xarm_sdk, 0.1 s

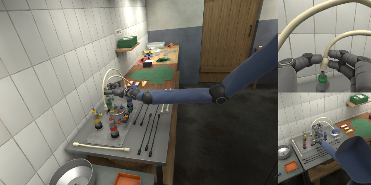R 1040 -784 219, 79 -61 4, -60 -80 -6, 11, tips 0 -16 157, 15 17 159, -15 18 161. Base. Camera 882 290 701, -7 -88 -47, -98 14 -12
arm.set_servo_cartesian([1040.1, -783.7, 219.2, -52.9, -85.9, -164.3])
arm.set_gripper_position(61)
arm.move_thumb(0.0, -16.1, 157.3)
arm.move_index(15.2, 17.1, 158.7)
arm.move_middle(-15.2, 17.7, 161.2)
base.move(0.0, 0.0, 0.0)

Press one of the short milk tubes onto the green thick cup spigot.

arm.set_servo_cartesian([1040.2, -783.7, 219.2, -52.6, -86.0, -164.6])
arm.set_gripper_position(1)
arm.move_thumb(0.0, -4.6, 150.9)
arm.move_index(15.2, 9.0, 154.5)
arm.move_middle(-15.2, 4.2, 154.2)
